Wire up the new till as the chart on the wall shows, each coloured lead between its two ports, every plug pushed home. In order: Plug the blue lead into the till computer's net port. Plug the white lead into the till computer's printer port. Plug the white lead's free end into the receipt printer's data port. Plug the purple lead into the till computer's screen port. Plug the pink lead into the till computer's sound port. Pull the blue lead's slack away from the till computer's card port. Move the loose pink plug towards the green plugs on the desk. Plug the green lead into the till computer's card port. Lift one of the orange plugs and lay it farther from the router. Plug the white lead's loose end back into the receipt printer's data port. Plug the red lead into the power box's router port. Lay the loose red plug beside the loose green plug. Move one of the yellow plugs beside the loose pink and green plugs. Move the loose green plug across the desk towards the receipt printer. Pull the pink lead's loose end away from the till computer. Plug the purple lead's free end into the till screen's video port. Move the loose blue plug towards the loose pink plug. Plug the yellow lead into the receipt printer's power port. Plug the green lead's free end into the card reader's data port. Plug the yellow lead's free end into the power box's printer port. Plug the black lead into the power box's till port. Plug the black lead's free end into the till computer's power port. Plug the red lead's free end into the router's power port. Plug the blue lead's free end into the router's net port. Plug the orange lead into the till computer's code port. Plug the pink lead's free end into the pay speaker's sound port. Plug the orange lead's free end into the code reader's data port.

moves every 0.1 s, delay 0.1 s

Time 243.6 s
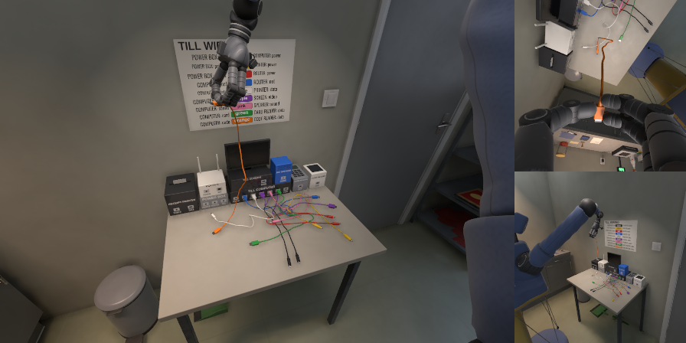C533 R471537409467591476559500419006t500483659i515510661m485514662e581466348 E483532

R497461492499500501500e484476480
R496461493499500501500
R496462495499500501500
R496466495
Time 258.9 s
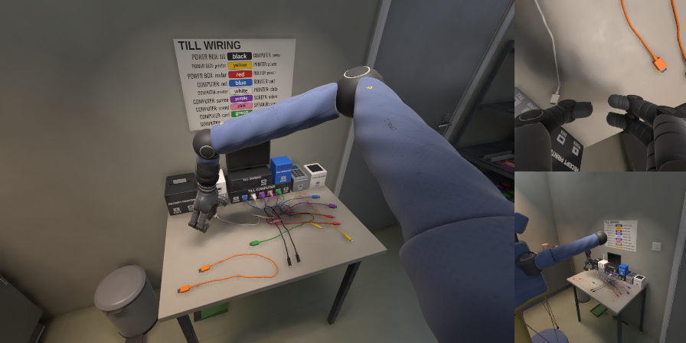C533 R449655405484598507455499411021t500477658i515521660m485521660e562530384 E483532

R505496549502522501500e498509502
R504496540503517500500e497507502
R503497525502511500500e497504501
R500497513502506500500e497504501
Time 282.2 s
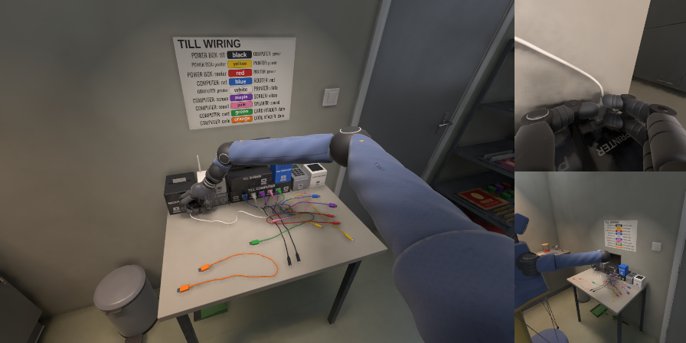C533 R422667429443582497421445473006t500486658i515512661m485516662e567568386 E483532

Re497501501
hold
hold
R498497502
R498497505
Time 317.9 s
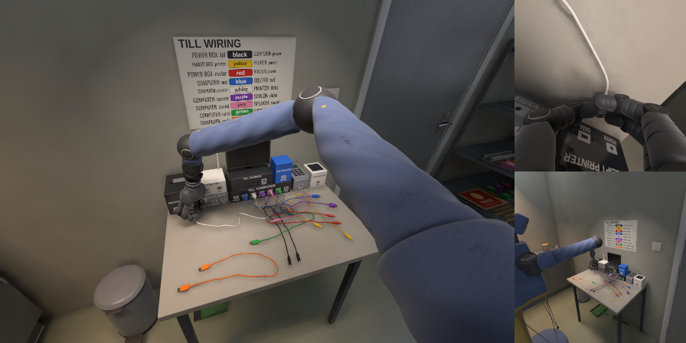C533 R429667420487599503444496418000t500487659i515502657m485517664e534537385 E483532

R504507494503486497500i500501500
R501508497501494498500
R499507498
R499504499500500500500t500504498m500491495
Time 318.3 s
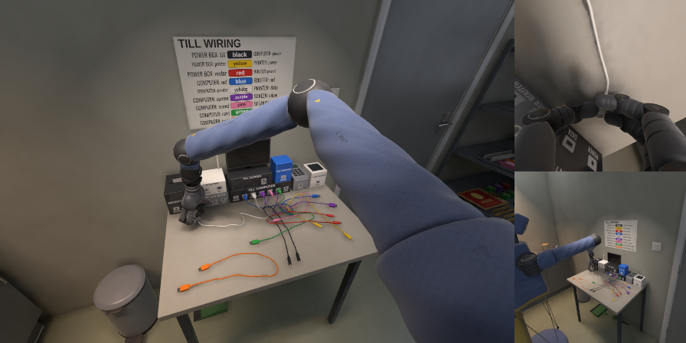C533 R431671418491599505459500409001t500487659i515503657m485517663e532537384 E483532

R500501499t500501499m500497498
Rt500499500m500501500
Rt500498499i500502500m500503500
Rt500496499i500504500m500504500
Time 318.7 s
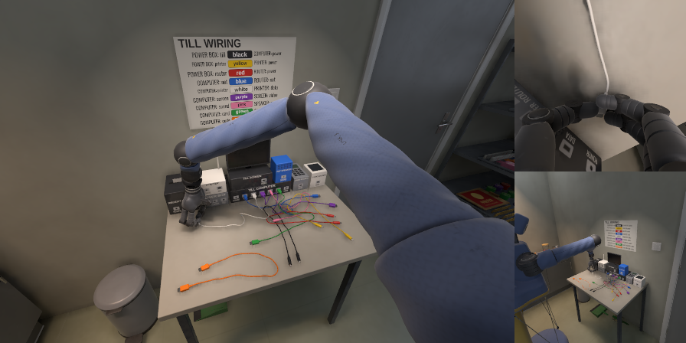C533 R431672418490599505459500409002t500486659i515503657m485517663e532537385 E483532

Rt500492500i500514501m500507499
Rt500492500i500516502m500505498
Ri500514503m500502498
hold
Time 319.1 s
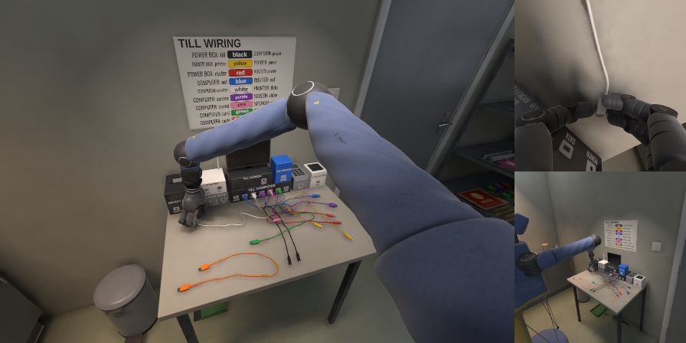C533 R431672418490599505459500409019t500478658i515516658m485524662e532537384 E483532

Rm500499499
Ri500502501m500499499
Ri500502501
Ri500502501
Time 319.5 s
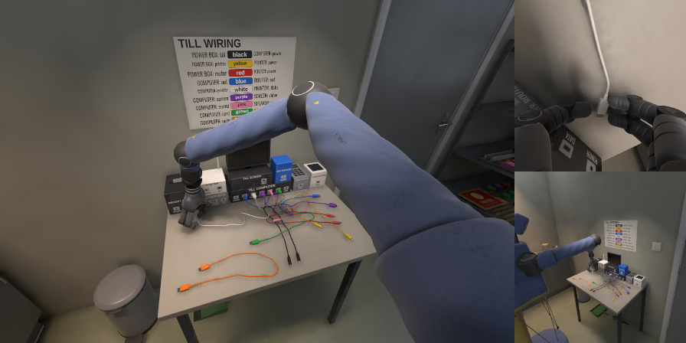C533 R431672418490599505459500409023t500476658i515521659m485523660e532537385 E483532

Ri500502501
hold
Ri500502502
hold
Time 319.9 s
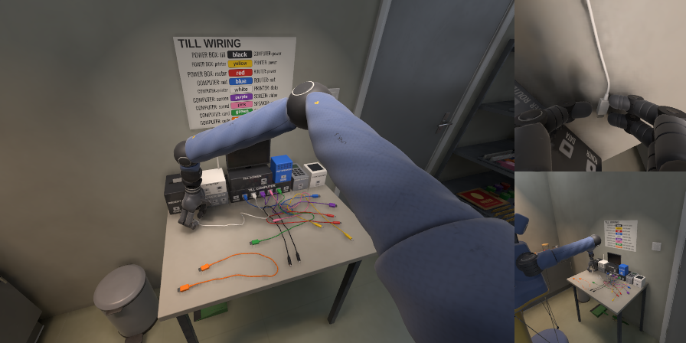C533 R431672418490599505459500409023t500476658i515522660m485523660e532537385 E483532

hold
Ri500501501
hold
hold
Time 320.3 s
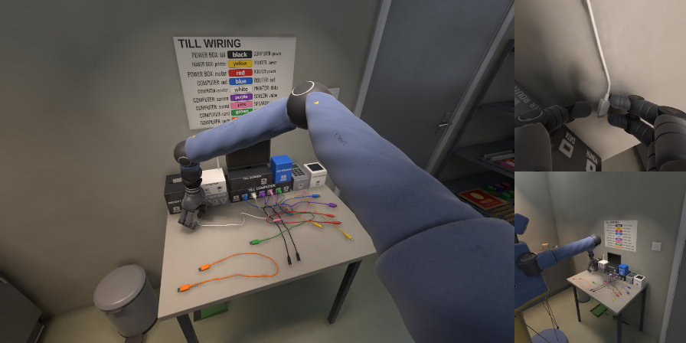C533 R431671418490599505459500409024t500476658i515523661m485523660e532537385 E483532

R500497499
R501493498
R502487495501500500500i500499500
R503482493502502499500i500499499
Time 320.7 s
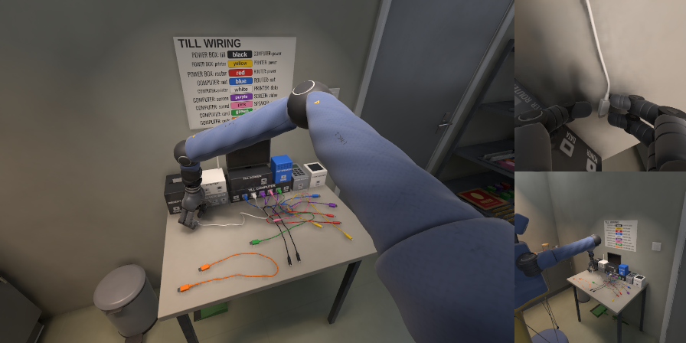C533 R431670417490599505459500409024t500476658i515524661m485523660e534536384 E483532

R504480492505504498500t500502499i500497498m500498499
R505482493507506498500t500500501i500499499m500499500
R504486494506505498500t500502499i500498499m500498499e498490498
R502491497504504498500t500504499i500496499m500497499e495493498
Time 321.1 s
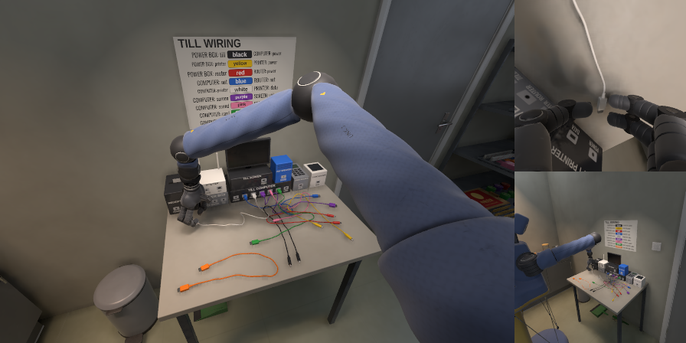C533 R433663415493599513453508412022t500477658i515522660m485522660e535530384 E483532

R501496498t500500501i500500501m500499500e495498499
Rt500499501i500501501m500501501e498502500
hold
hold
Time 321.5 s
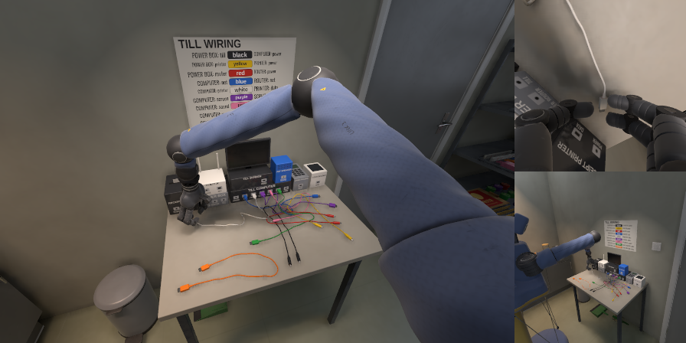C533 R434662415495599515451511413021t500478659i515521660m485521660e534529383 E483532

hold
R498502498502501499500i500499500m500499500
R496506497504502499500
R494512496506502498500t500502499i500498499m500498499
R494515497507503497500t500501500i500499500m500499500
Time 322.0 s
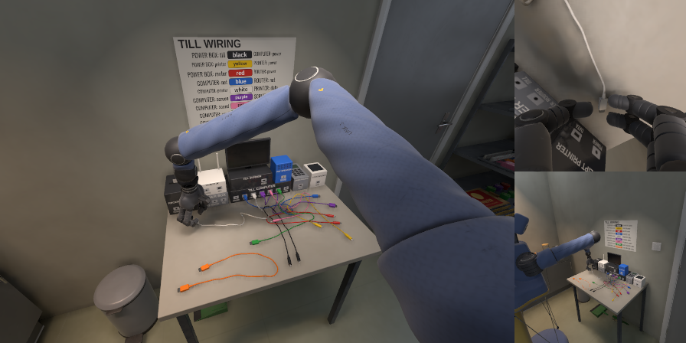C533 R433664414496598519450514415020t500478658i515520660m485521660e531530383 E483532

R495515498506502497500
R497512500504501499500
R499509501
R500508501e494506500
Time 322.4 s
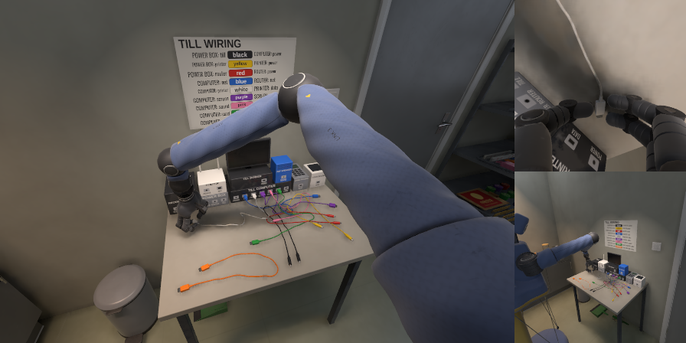C533 R432670414499597525448521417019t500479658i515520660m485520660e526533383 E483532

R500506500e495505500
R499503499
hold
hold
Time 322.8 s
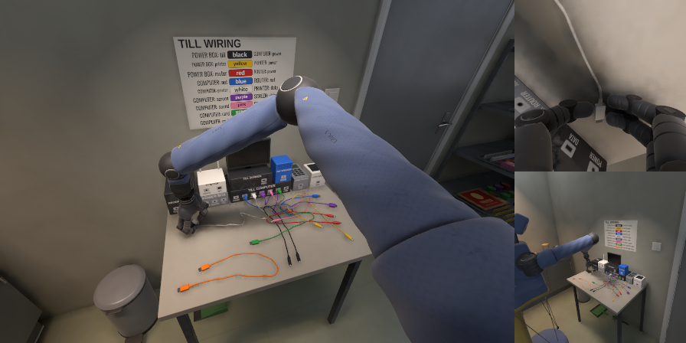C533 R432673415499597525448521417019t500479658i515520660m485520660e525534383 E483532

hold
hold
hold
R499499499502500498500i500499500m500499500
R499498498505500497500t500502499i500498499m500498499
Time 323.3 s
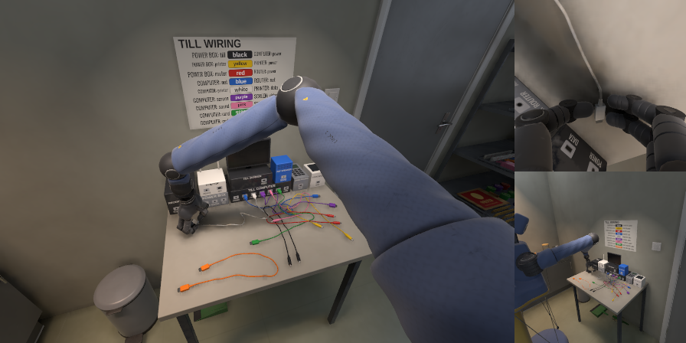C533 R432673415500596526449522417019t500479658i515520660m485520660e524534382 E483532

R499498498506500496500t500501500i500499500m500499500
R500498498505500496500t500502499i500498499m500498499
R500499498503500498500t500504499i500497499m500497499
Rt500504498i500497499m500496499
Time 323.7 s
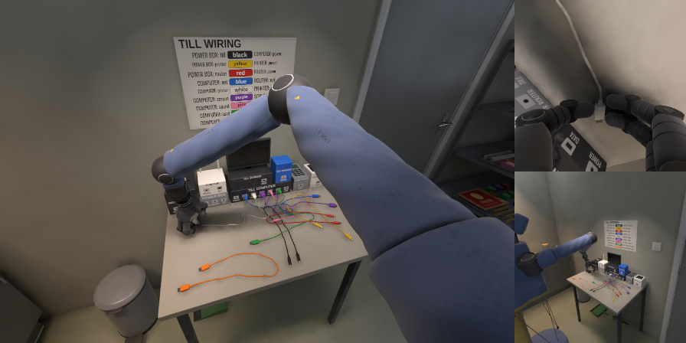C533 R432672415504595532450530419014t500481658i515517659m485518659e519533381 E483532

Ri500497499m500497499
Rt500502501i500498501m500498501
Rt500498502i500497502m500501501
Ri500497502
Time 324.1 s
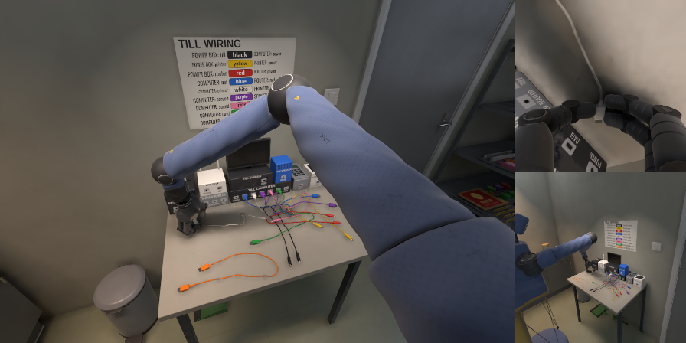C533 R432672415504595532450530419010t500483658i515515659m485516660e519533381 E483532

Ri500496501
Ri500495500
Ri500495500
Rt500502500i500500499m500499500
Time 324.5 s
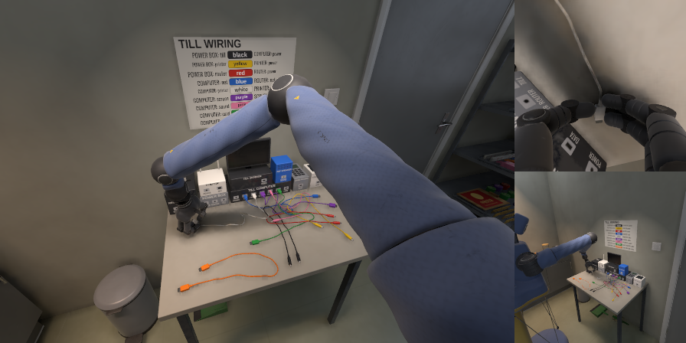C533 R432672415504595532450530419010t500481659i515509660m485517660e519533381 E483532

Rt500504499i500499499m500497499
Rt500506497i500498498m500496498
Rm500496498
R499499499i500496498
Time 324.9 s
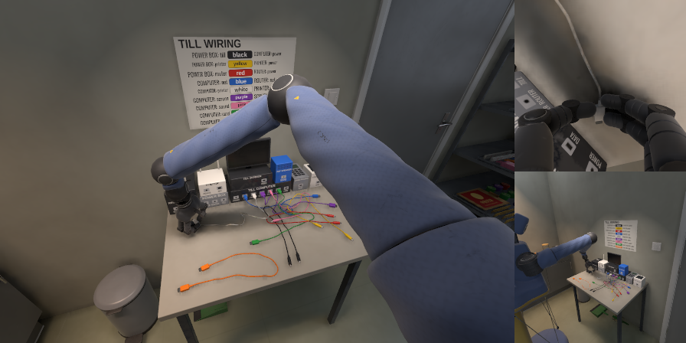C533 R432672415504595532450530419008t500483658i515510660m485516660e519533381 E483532

Rt500505498
hold
hold
R499496499t500507496i500494497m500495498
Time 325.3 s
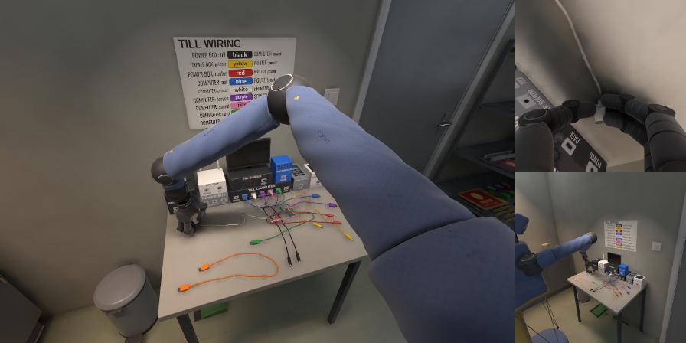C533 R432672415504595532450530419008t500483659i515510660m485516660e519533381 E483532

R499492499500501500500
R499485498498504501500t500508496m500494498
R498479497496509504500t500506497i500495497m500496498
R496477497492517509500
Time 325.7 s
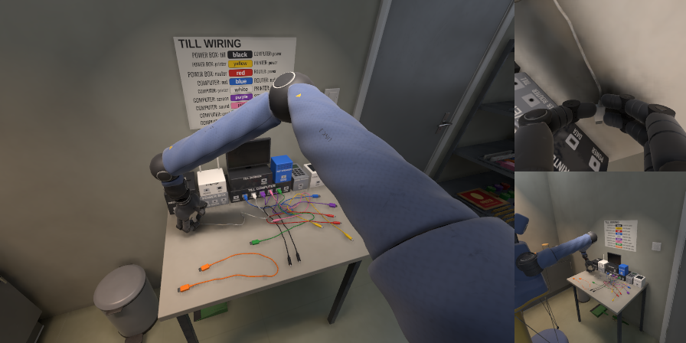C533 R432667414503596529444526422008t500483659i515510660m485516660e522531381 E483532

R495480496488524514500m500495498e534511509
R495486496486531520500e548521512
R495493497487533522500i500494497e555529512
R495500501490529520500t500507496m500494497e550535510
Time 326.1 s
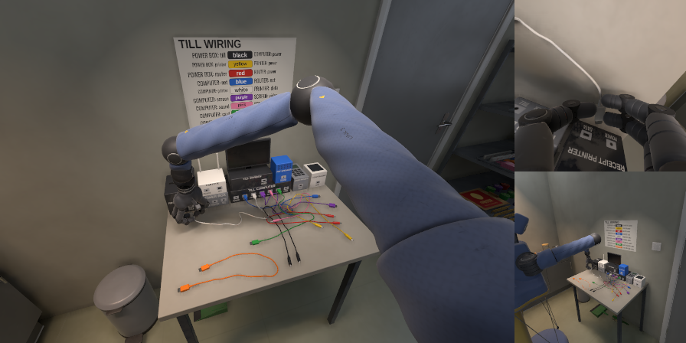C533 R429662413487598515414496449008t500483659i515510660m485516660e540537385 E483532

R493505506494522516500t500508496i500493496e536531506
R492510511497513510500
R492512514499506505500
R494508512t500506497i500494497
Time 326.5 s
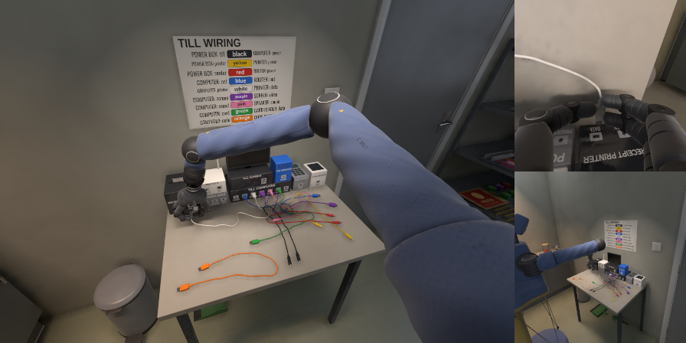C533 R426664418475596513407480470007t500483659i515510660m485516660e548546387 E483532

R497506507t500505497i500495497m500496498
R499502503
hold
hold
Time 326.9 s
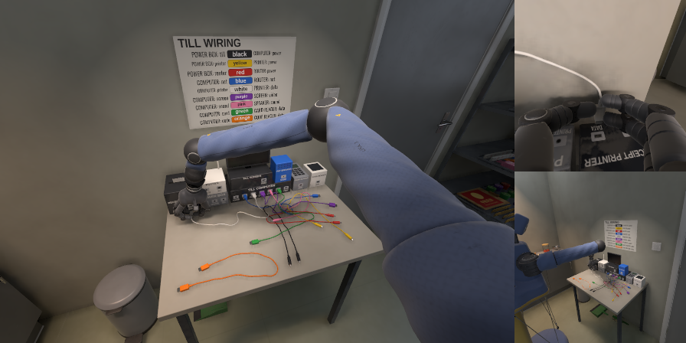C533 R425667420474596513407479470007t500483659i515510660m485516660e547548387 E483532

hold
hold
R498498501
R497498504
R495498509499500500500
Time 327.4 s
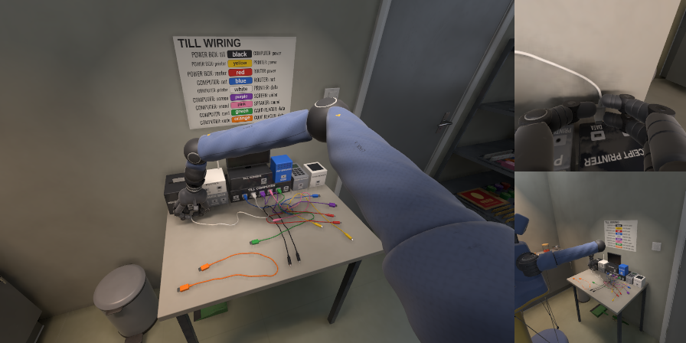C533 R425666421474596513407479470007t500483659i515510660m485516660e547548387 E483532

R494498512e491501500
R494498513499500500500
R495498511
R497500509
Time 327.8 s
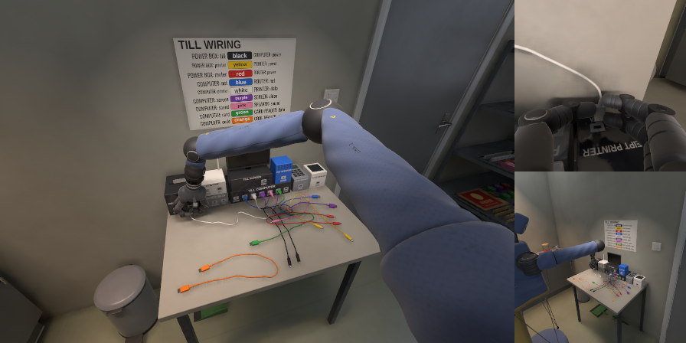C533 R423668426474596511407479470007t500483659i515510660m485516660e543549387 E483532

R497498507
R498498504
R498498503t500506497
Rt500507496i500494497m500495497
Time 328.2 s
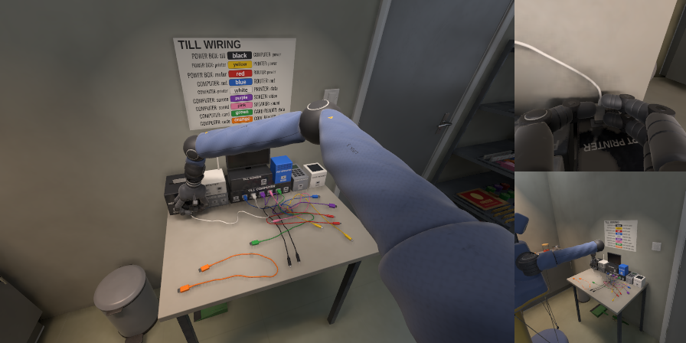C533 R422667429474596512407479470007t500483659i515510660m485515660e542549387 E483532

hold
Rt500508496i500493497m500494497
Ri500493496
hold
R498499501
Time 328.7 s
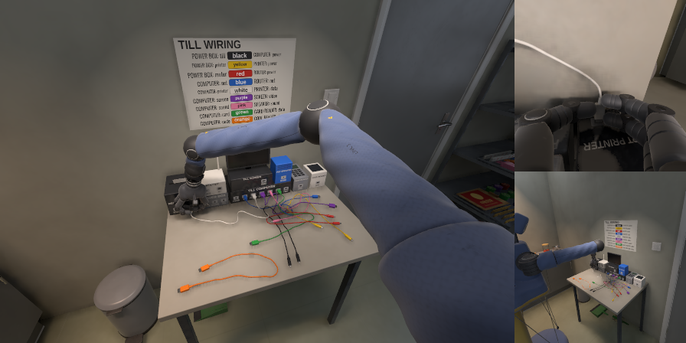C533 R422667429474596512407479470007t500483659i515510660m485515660e542549387 E483532

R498498502
R498498502
R498498502
Rt500507496i500497499m500492496
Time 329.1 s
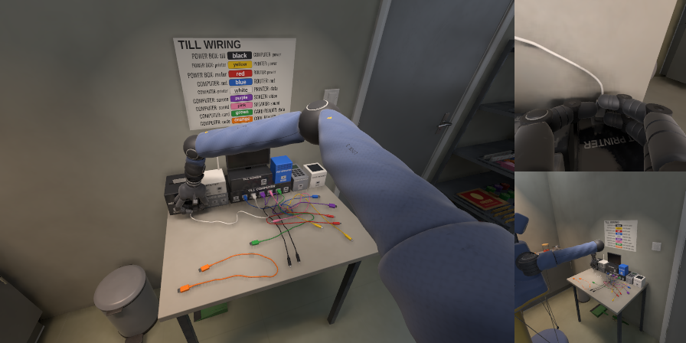C533 R422667430474596512407479470003t500485658i515504657m485517661e542549387 E483532

hold
hold
hold
R498498500t500510494i500497499m500488494
R498498501t500512493i500496498m500486493
